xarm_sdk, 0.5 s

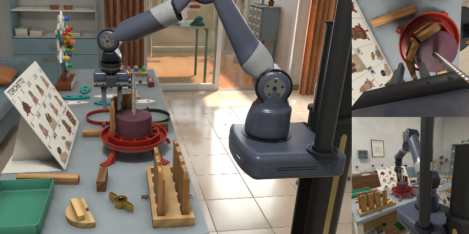R 569 -103 170, 1 0 -100, -100 -1 -1, 36. Base. Camera 516 1128 587, -12 -93 -35, -99 12 2
arm.set_servo_cartesian([569.5, -103.1, 170.4, -179.5, 0.1, -89.3])
arm.set_gripper_position(279)
base.move(0.0, 0.0, 0.0)

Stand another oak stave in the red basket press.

arm.set_servo_cartesian([568.6, -102.2, 203.1, -179.5, 0.0, -89.3])
